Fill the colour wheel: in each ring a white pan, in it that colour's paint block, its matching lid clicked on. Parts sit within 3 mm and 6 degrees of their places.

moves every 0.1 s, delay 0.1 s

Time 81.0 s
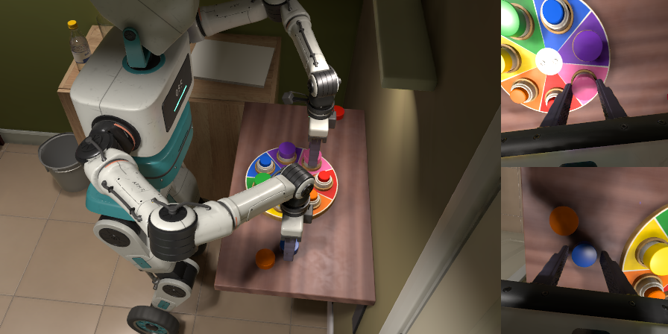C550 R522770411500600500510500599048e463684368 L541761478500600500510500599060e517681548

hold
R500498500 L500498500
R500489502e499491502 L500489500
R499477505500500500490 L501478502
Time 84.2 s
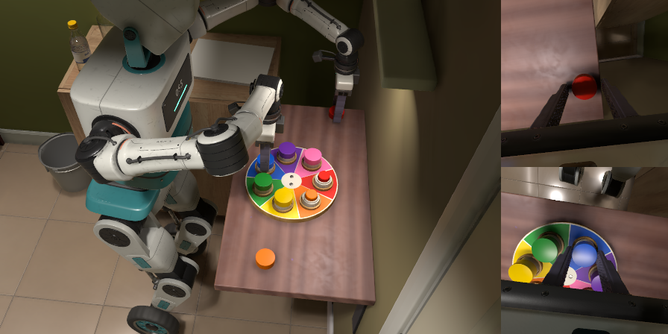C550 R507760474500600500510500599048e484672405 L565770532500600500510500599067e510689581

hold
hold
R500502500500500500512 L500500500500500500475
hold
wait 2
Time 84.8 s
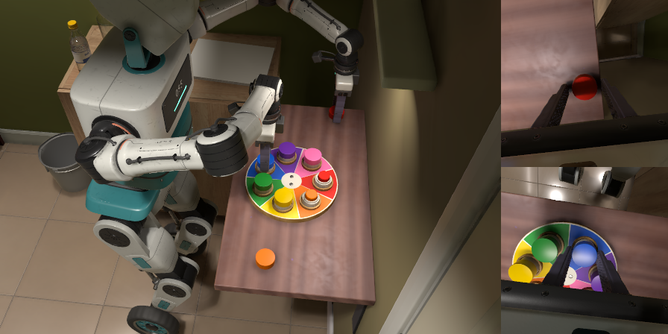C550 R507760474500600500510500599048e484672405 L565770532500600500510500599049e510689581

hold
hold
R500493500 L499496497
R500482499 L498488491500500500490
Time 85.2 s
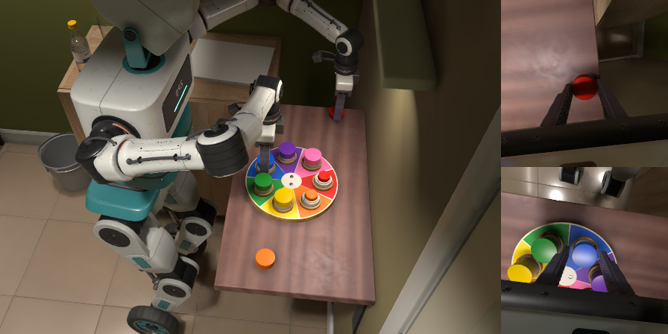C550 R507760474500600500510500599060e484672405 L565769532500600500510500599049e510689581

R500474492e491486493 L496481481
R499470480 L492480470
R499474468500500501507 L490481462
R499485458 L489483458
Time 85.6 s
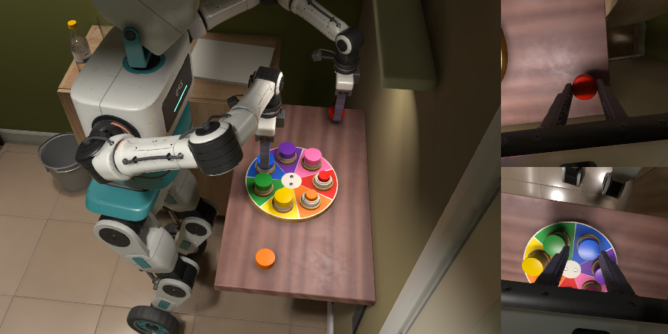C550 R507748466500600500510500599060e478666398 L562761520500600500510500599048e512685575

R499495452 L490485457e508489473
R499502451 L489487456e508490470
R499505451 L489488456e507491469
R499507451 L489490456e506493468
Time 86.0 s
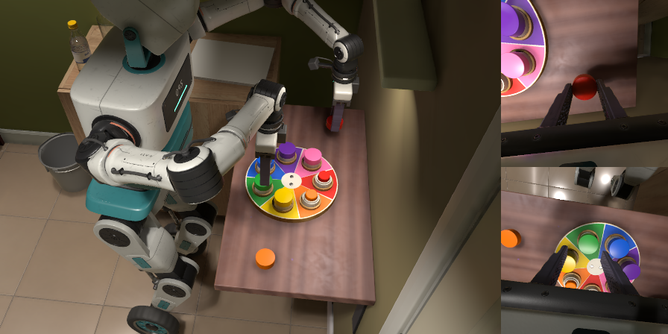C550 R507747448500600501510499599067e469669381 L558756503500600500510500599048e515681562

R499509451 L489490455e504493467
R499510452 L488492455
R499511453e474511474 L489493455
R499512453e474510477 L488495454
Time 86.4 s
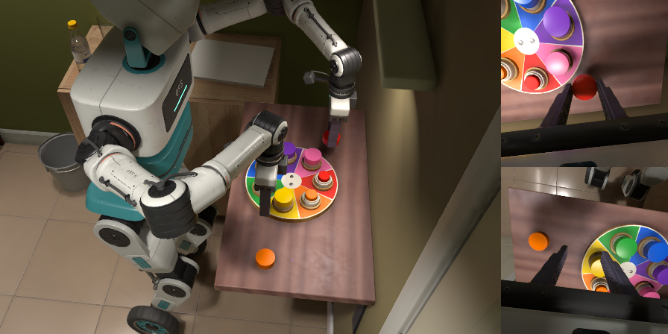C550 R507751426500600501510499599067e458674367 L553752484500600500510500599048e517679547

R500512454 L489497456
R500513457 L490500459
R500513465 L492504467
R500511475 L494507477
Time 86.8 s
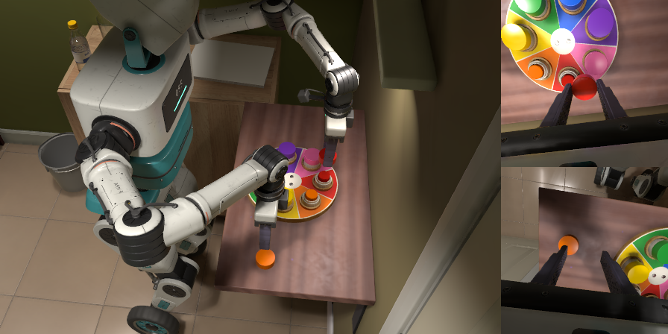C550 R506757407500600500510500599067e448680359 L548751465500600500510500599048e516680531

R500508485 L497507487
R500504494 L499504495
hold
hold
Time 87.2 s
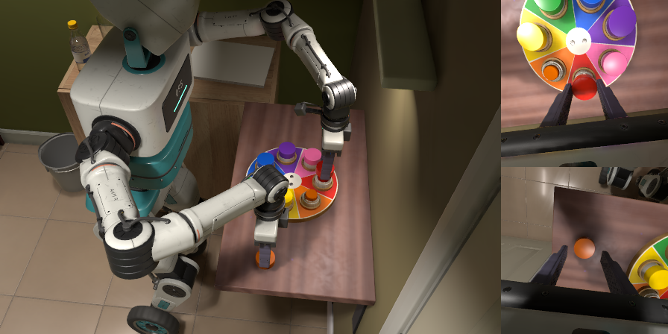C550 R507760401500600500510500599067e446682358 L547753460500600500510500599048e516682528

hold
hold
R500509500 L500506499
R500518500 L500512499
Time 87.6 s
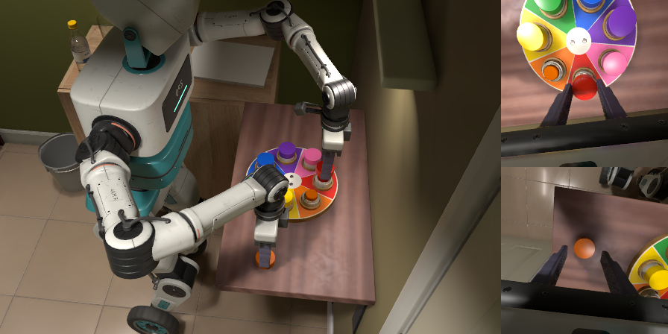C550 R506762402500600500510500599067e446682358 L547755460500600500510500599048e516682528

R500521500 L500515499
R500518500 L499513499e501504499
R500513500 L499510500e500500499
R500508500 L500507500e500500499
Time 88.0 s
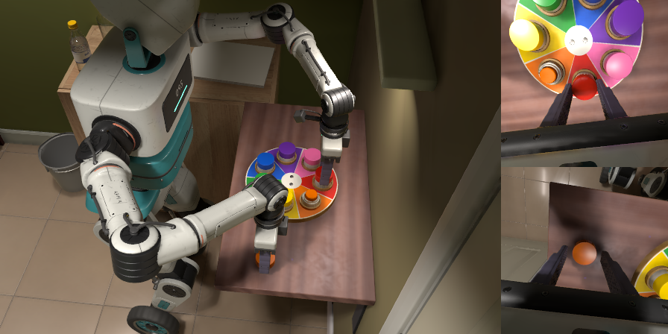C550 R507769402500600500510500599067e448685358 L547760460500600500510500599048e516684528

R500504500 Le501503499
hold
hold
R500500500500500500475 L500502500500500500512
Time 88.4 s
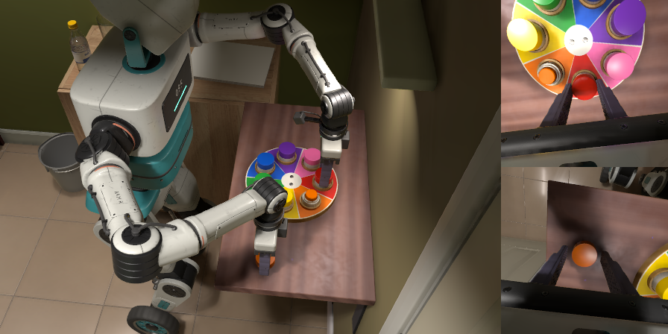C550 R506770402500600500510500599067e448686358 L547760460500600500510500599048e516684528

hold
hold
hold
hold
hold
